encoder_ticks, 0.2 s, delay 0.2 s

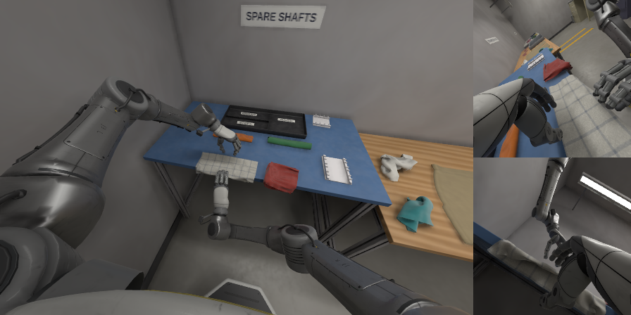R joints 40 -7 -100 44 -64 -87 132, 577 190 -18, 93 13 -34, 34 5 94, 71, tips 11 7 134, 25 94 135, 6 95 135, -11 95 131. L joints 85 44 -127 61 2 47 70, 707 180 61, 0 -4 -100, -2 100 -4, 44, tips 14 -21 134, 25 -81 135, 6 -81 135, -11 -81 132. Torso joints 835. Base. Head 12 46. Camera 136 19 634, 68 14 -72, 21 -98 0
2505,1970,915,2553,1317,1064,3545,71,11,7,134,25,94,135,6,95,135,-11,95,131,3012,2550,607,2743,2067,2587,2842,44,14,-21,134,25,-81,135,6,-81,135,-11,-81,132,835,0,0,2048,2185,2571

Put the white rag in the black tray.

2516,1964,921,2524,1321,1082,3563,71,11,7,133,25,95,135,6,95,135,-11,95,131,2997,2538,609,2727,2065,2588,2830,43,13,-21,134,25,-81,135,6,-81,135,-11,-82,132,835,0,0,2048,2185,2570
